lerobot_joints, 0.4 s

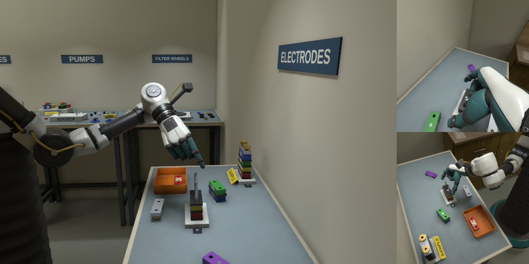R joints 30 -1 80 -46 -94 111, 556 -360 163, 49 -18 -85, -35 -94 0, 61, tips 15 -5 124, 15 99 125, 6 43 74, -10 40 66, -21 39 60. Torso joints 441. Base. Camera 196 -998 432, 48 84 -26, 87 -49 0
{"j1.pos": 30.4, "j2.pos": -0.7, "j3.pos": 80.2, "j4.pos": -46.1, "j5.pos": -93.6, "j6.pos": 111.1, "grip.pos": 64, "thumb_x.pos": 15.1, "thumb_y.pos": -5.3, "thumb_z.pos": 124.3, "index_x.pos": 15.1, "index_y.pos": 99.0, "index_z.pos": 125.2, "middle_x.pos": 6.2, "middle_y.pos": 43.2, "middle_z.pos": 74.1, "ring_x.pos": -9.8, "ring_y.pos": 39.9, "ring_z.pos": 66.0, "little_x.pos": -21.4, "little_y.pos": 39.0, "little_z.pos": 59.5, "t1.pos": 440.7, "forward.pos": 0.0, "left.pos": 0.0, "turn_left.pos": 0.0}

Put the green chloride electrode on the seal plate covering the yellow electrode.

{"j1.pos": 32.6, "j2.pos": -3.6, "j3.pos": 63.3, "j4.pos": -47.7, "j5.pos": -78.5, "j6.pos": 117.3, "grip.pos": 64, "thumb_x.pos": 15.1, "thumb_y.pos": -4.7, "thumb_z.pos": 123.9, "index_x.pos": 15.0, "index_y.pos": 98.8, "index_z.pos": 125.3, "middle_x.pos": 6.2, "middle_y.pos": 43.7, "middle_z.pos": 73.5, "ring_x.pos": -9.8, "ring_y.pos": 40.0, "ring_z.pos": 65.3, "little_x.pos": -21.2, "little_y.pos": 39.0, "little_z.pos": 59.5, "t1.pos": 440.7, "forward.pos": 0.0, "left.pos": -0.1, "turn_left.pos": 0.0}
